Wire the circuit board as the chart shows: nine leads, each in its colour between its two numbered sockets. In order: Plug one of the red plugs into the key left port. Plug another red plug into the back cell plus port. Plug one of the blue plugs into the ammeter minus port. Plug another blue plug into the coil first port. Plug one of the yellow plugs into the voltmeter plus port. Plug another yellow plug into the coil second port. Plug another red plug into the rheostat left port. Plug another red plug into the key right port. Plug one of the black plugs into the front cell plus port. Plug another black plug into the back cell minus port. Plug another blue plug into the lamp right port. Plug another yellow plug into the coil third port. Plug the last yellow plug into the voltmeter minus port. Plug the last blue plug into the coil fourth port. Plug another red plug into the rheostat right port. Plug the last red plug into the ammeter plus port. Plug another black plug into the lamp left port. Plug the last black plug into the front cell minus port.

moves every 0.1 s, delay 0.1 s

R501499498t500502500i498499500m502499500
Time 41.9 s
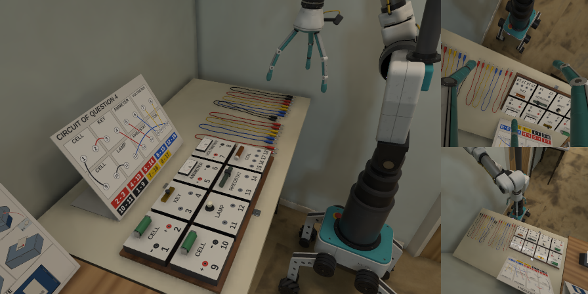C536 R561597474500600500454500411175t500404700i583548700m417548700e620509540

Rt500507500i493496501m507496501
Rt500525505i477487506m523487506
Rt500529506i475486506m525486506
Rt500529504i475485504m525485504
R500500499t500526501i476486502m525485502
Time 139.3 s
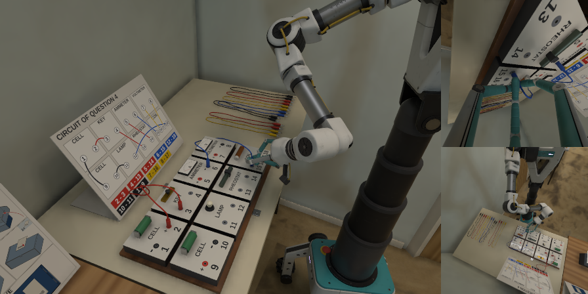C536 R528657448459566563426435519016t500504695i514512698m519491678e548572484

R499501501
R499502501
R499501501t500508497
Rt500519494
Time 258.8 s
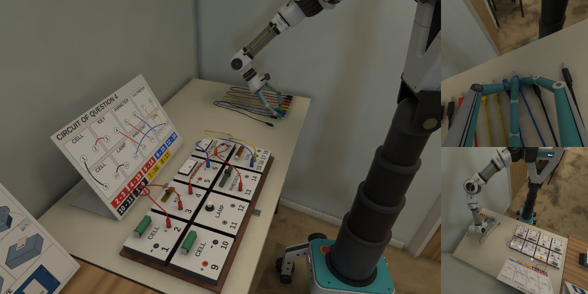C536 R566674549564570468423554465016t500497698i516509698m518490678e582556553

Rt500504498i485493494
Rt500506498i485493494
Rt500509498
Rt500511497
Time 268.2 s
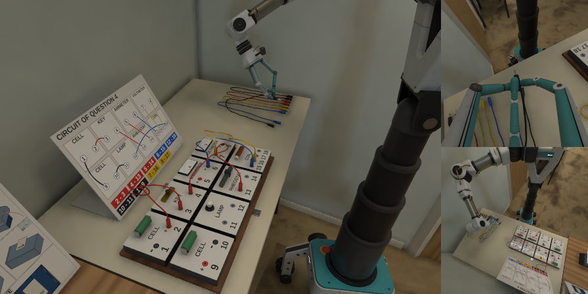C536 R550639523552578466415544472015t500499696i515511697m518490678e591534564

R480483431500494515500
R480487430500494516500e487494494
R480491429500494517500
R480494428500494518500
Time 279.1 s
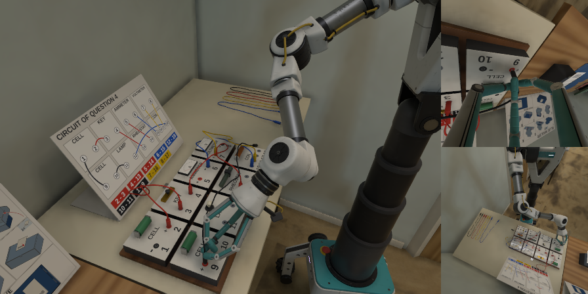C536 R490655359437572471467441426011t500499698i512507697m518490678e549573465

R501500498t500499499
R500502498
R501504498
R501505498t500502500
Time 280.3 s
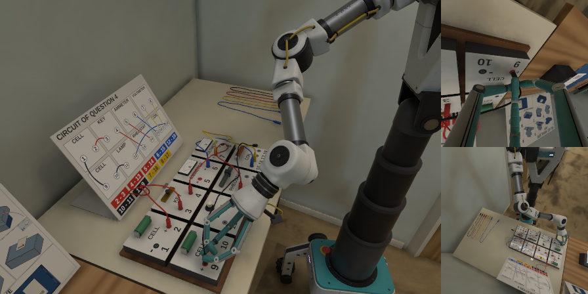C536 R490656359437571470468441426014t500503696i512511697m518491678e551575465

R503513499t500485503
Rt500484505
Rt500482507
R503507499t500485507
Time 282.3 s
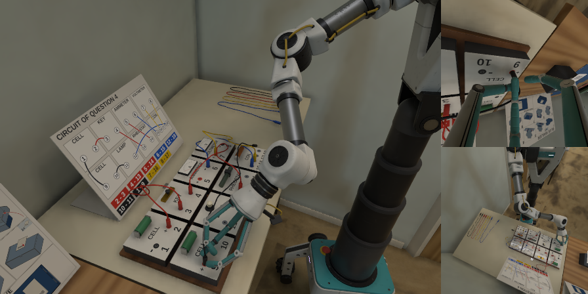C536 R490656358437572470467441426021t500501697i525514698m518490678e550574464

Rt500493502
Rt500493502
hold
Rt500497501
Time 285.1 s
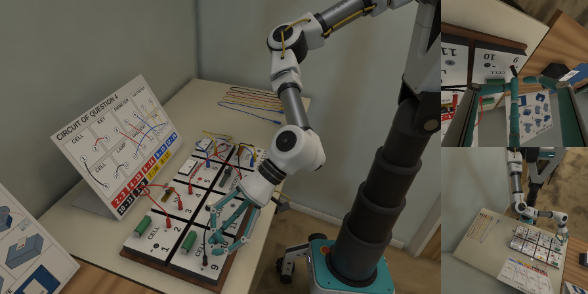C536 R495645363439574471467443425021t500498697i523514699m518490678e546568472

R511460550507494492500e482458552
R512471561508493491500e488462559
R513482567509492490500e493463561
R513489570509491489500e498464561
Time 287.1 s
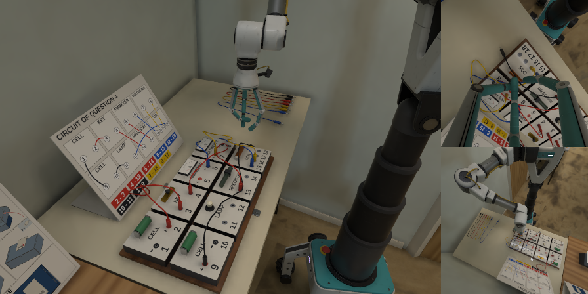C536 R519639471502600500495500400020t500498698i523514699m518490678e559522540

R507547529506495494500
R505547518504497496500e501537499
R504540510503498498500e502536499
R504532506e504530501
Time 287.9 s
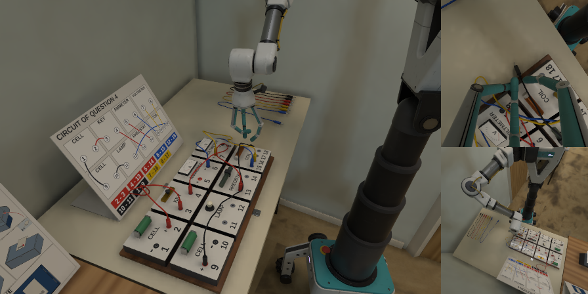C536 R522659481508599506500506400020t500498698i523514699m518490678e559536539

hold
R504507500
R507515501
R510523503
R510525504
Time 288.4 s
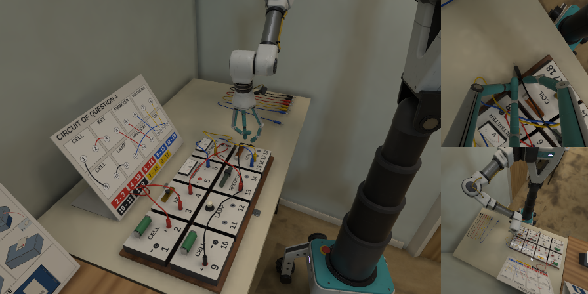C536 R523661481508599506500506400020t500498698i523514699m518490678e559538539

R509522504
R507517503
R504509502
hold
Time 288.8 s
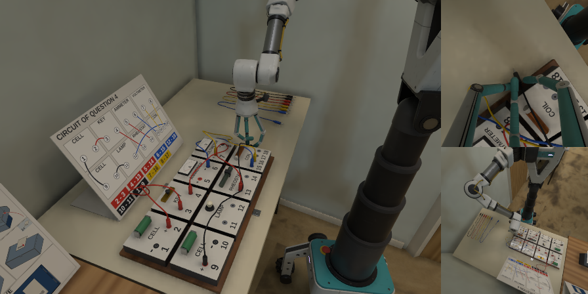C536 R525669482508599506500506400020t500498698i523514699m518490678e560542539

hold
hold
Ri492495501
Ri485491495
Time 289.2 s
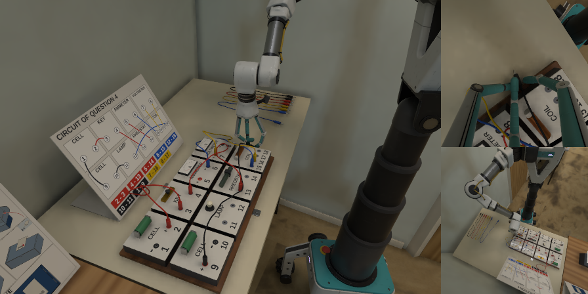C536 R525669483508599506500506400019t500498698i522513699m518490678e560542539

Ri485491495
Ri485491495
Rt500504499i486491494
Rt500507498i486491494
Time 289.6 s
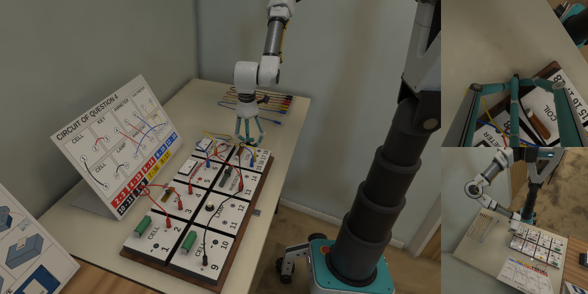C536 R525669483508599506500506400015t500495699i514509698m518490678e560542539

Rt500510496
Rt500513495
Rt500515494
hold
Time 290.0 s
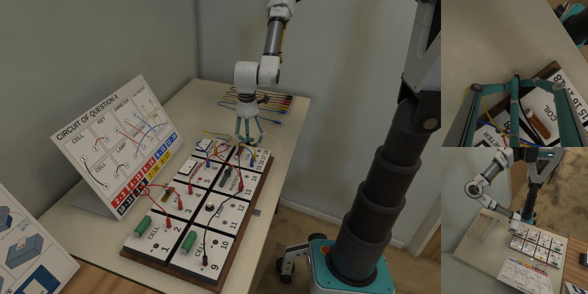C536 R525669483508599506500506400014t500499697i514511697m518490678e560542539

hold
hold
hold
hold
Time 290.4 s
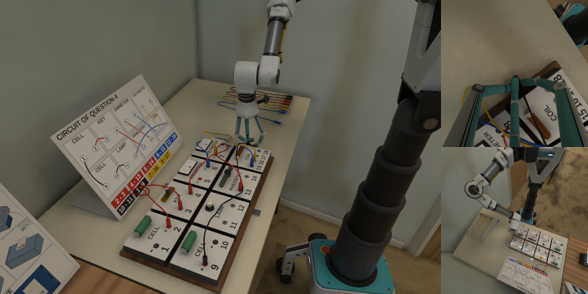C536 R525669483508599506500506400016t500502696i516511698m518490678e560542539

R501490498e500493502
R501479496e500486504
R500464489499501501500e500480505
R500454481498502501500e500476505
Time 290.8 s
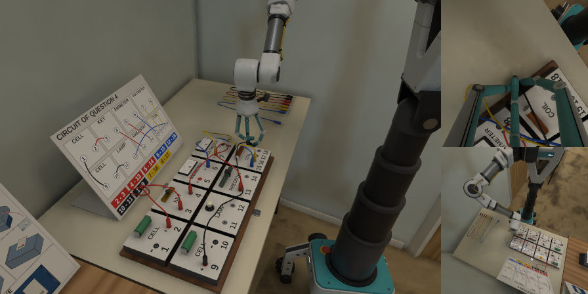C536 R525664482508600506500506400016t500502696i517510698m518490678e560539540

R499446471497503503500e499475503
R498443463497504505500e497476500
R498443456496506506500e495476497
R498444452496506507500e493478494
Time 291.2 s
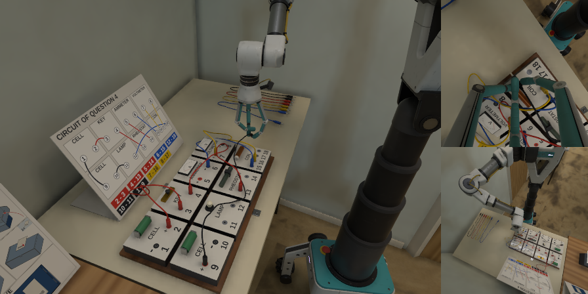C536 R524647471503600502496502400016t500503696i517510698m518491678e559531540

R497447449495507507500
R497449447495507508500
R496453444494508508500
R495455442494508509500
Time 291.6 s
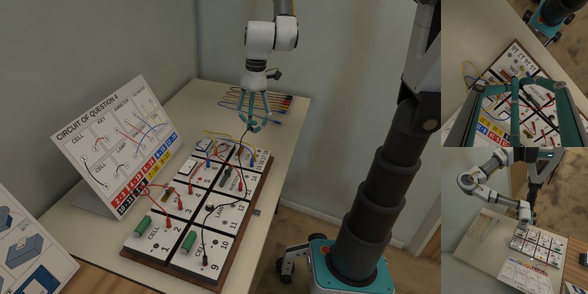C536 R522631455495600497488496401016t500503696i518509698m519491678e556525536

R494459440493508509500e483490477
R493462439493508509500e482489473
R491465436493508510500
R491469435493509510500
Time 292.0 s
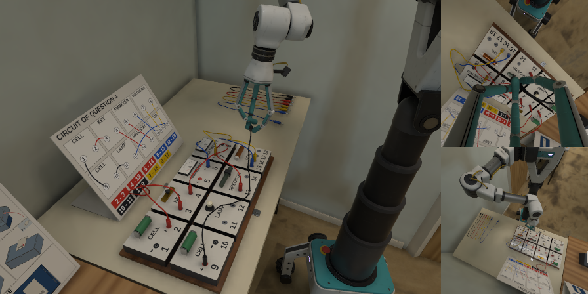C536 R519619435484598491480488403017t500504696i518508698m519491678e549522527

R489472434493509510500
R487474433493509510500
R485478433493509510500e480503455
R483481432492509511500
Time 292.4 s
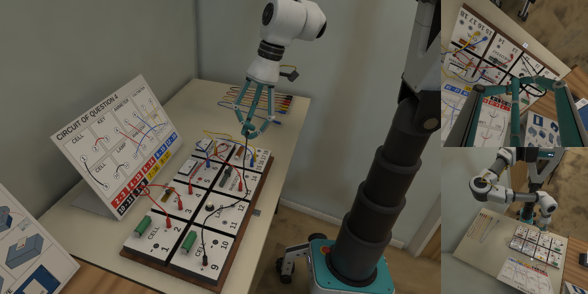C536 R513610414472595486472479406017t500504696i519507698m519491678e542522513

R481485432492509511500
R479488432492509511500
R474494434493509511500e488512444
R469501436493509511500e491515444
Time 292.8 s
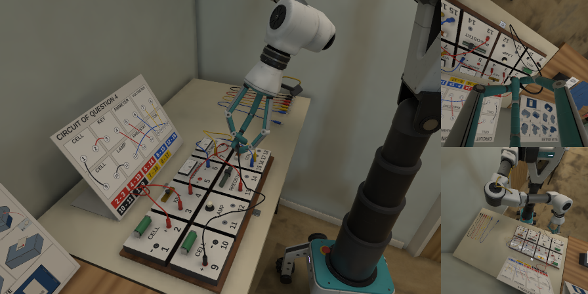C536 R505606393460590483466468412017t500504696i519507698m519491678e537525495

R461510444493509511500
R455519452493509511500
R450528465493508510500
R447535476493508510500
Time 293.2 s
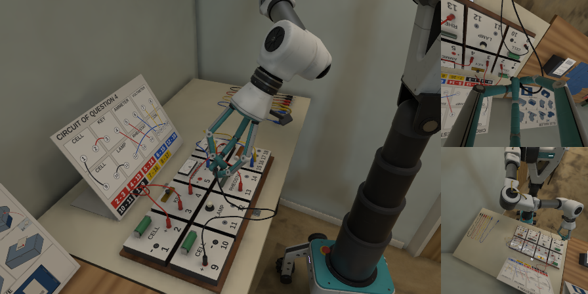C536 R491610377449584481461458418017t500504696i519507698m519491678e535532480

R446541486494507510500e506538481
R446546493494507509500e508541483
R449550496494506509500e509541481
R453555497495506508500e512545479
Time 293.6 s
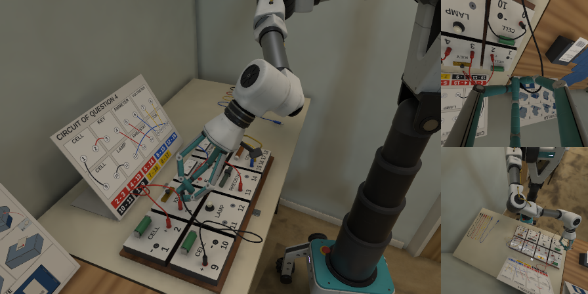C536 R473624373440577481459449424017t500504696i519507698m519491678e537544473

R462558497495505508500e514545478
R471559497496505507500
R482555498
R490549498498502503500
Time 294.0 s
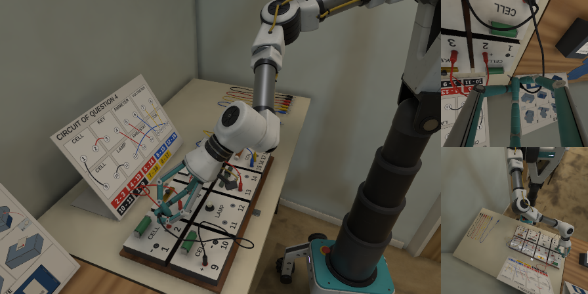C536 R461641372433572481458443429017t500504696i519507698m519491678e542558465

R495540499
R498530499
R500518500
R501509500
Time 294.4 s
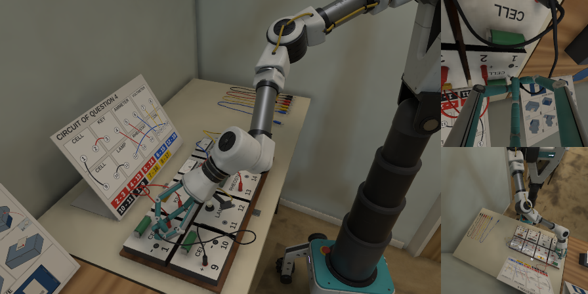C536 R459653372432571481459442430017t500504696i519507698m519491678e546566461

hold
hold
hold
hold
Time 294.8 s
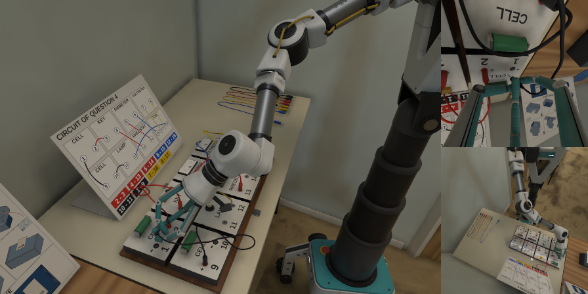C536 R459653372432571481459442430017t500504696i519507698m519491678e546567461

hold
hold
hold
hold
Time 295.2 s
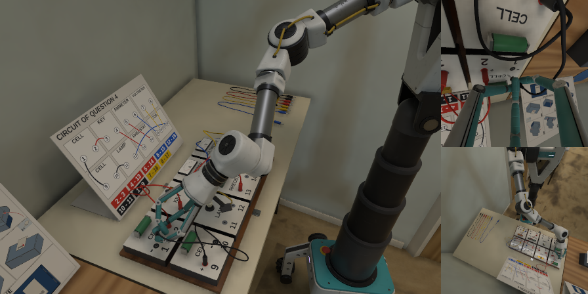C536 R459653372432571481459442430017t500504696i519507698m519491678e546567461

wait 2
R500500501493500498500
R499501502486500496500e499504522
R498501504481500494500
R498501505479500493500
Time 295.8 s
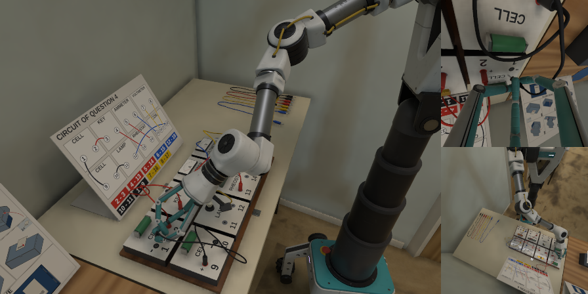C536 R459654372434571475457437435017t500504696i519507698m519491678e546568466

R499501504480499493500
R499502503481499494500
R499502503483499495500
R499503502485500496500
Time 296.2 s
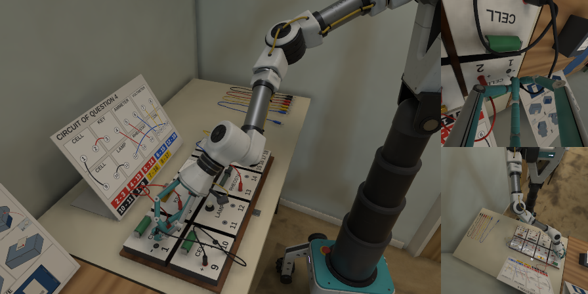C536 R459654372439568460452428449017t500504696i519507698m519491678e548572475

R499502502487500496500
R500502501490500497500
R500501500
R501501500
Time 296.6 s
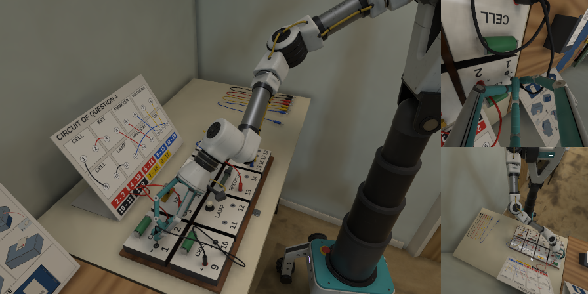C536 R459655372442565451449424460017t500504696i519507698m519491678e550576478

hold
R501499499499500500500
R501499499
hold
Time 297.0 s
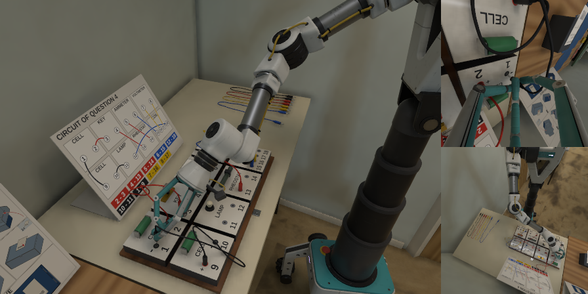C536 R459655372442564449449423461017t500504696i519507698m519491678e551577478

hold
R500498498501498497500
R499498498502497494500
R498498498502497494500
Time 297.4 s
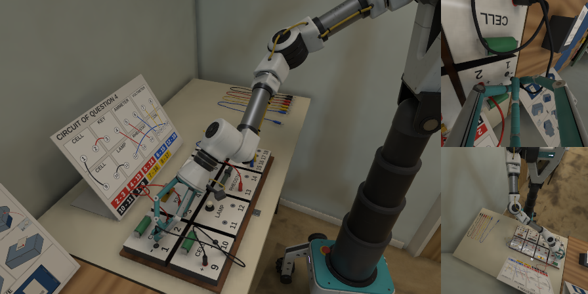C536 R459655372444565449448424460017t500504696i519507698m519491678e549574478

R500501499
R501503500501499498500
R501503499
R501504499
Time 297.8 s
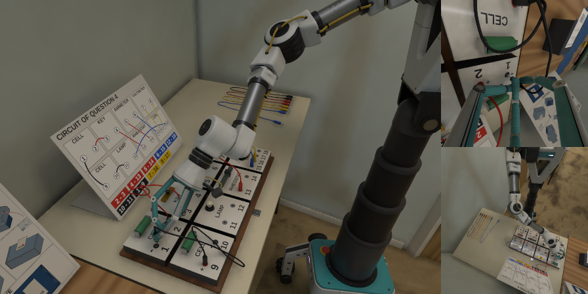C536 R458656372448568448446427458017t500504696i519507698m519491678e547571477

hold
R502502499
hold
hold
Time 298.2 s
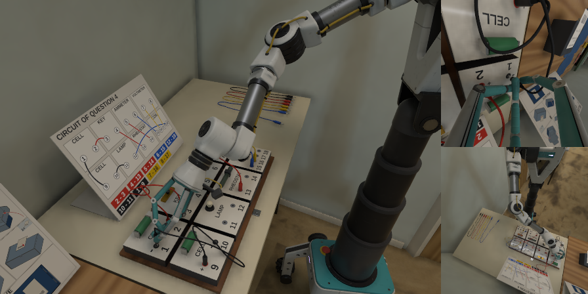C536 R458657372448568448446427458017t500505695i519507698m519491678e547571476

hold
R501504500
R502508500
R502509500
R502508500t500490504
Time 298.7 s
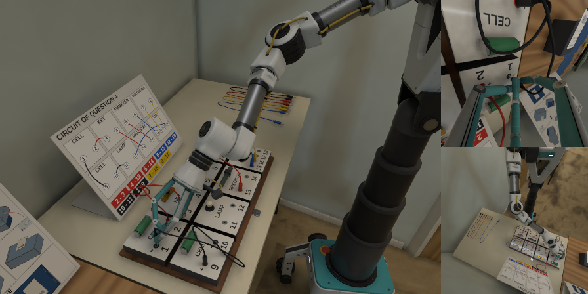C536 R459658372448568448446427458019t500507694i519509698m519492678e548572476

Rt500483506
Rt500483507
Rt500484505m499501502
Rt500494501i493493496m499504503
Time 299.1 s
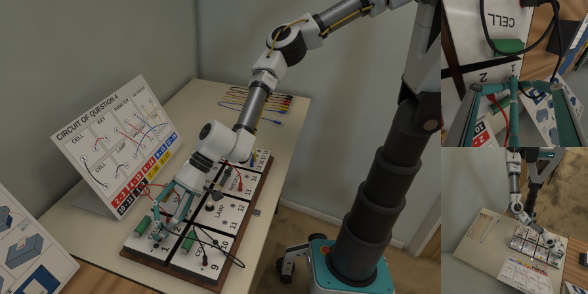C536 R459660372448568448446427458014t500491701i506507694m518487677e548573475

Rt500505498i492492496m499507505
hold
hold
Rt500511496m500502499
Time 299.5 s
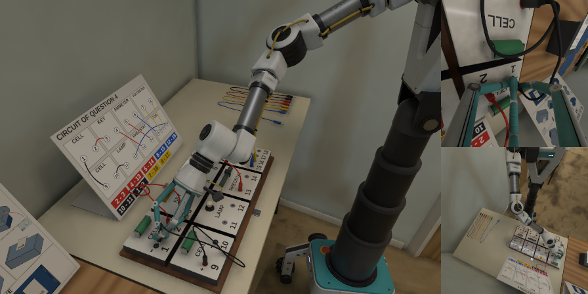C536 R459660372448568448446427458014t500490700i504508694m518488679e548573475

Rt500517493m500504498
Rt500517493m500505499
Rt500511496m499508502
Rt500502499m499508504
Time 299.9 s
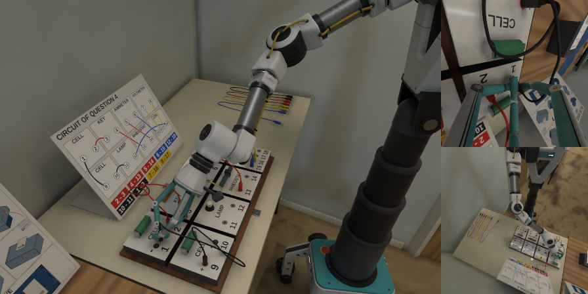C536 R459660372448568448446427458008t500501696i503508694m519489676e548573475

Rt500498501m498507506
Rm498505505
Ri507504499m497504505
Rt500499500i506504498m496504506
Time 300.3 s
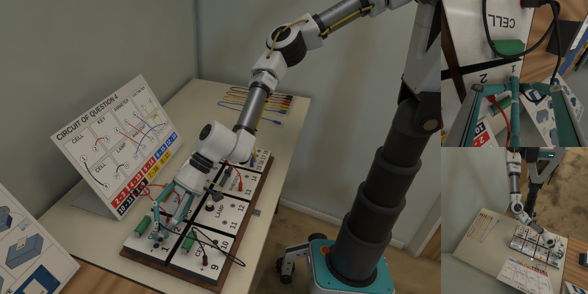C536 R459660372448568448446427458009t500499698i503508694m520489677e548573475

Ri506504498m495504506
Ri506503498m495502504
Ri507502498m497500500
Ri509502499m500498496
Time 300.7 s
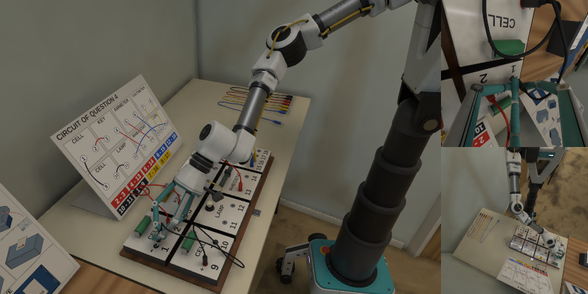C536 R459660372448568448446427458013t500498698i512515692m515492683e548573475

Ri511504501m502497495
Ri505503503m502498497
Ri499497503m502499500
Ri496494503
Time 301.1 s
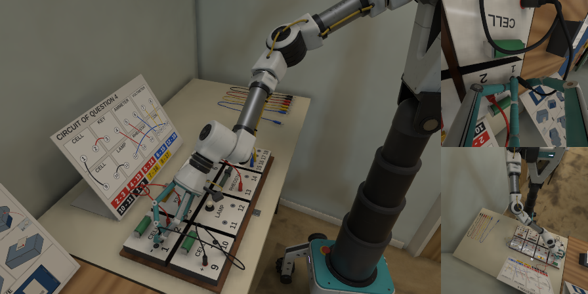C536 R459660372448568448446427458021t500498698i522519693m517489678e548573475

Ri498494503
Ri500498503
Ri502500503
Ri503501503
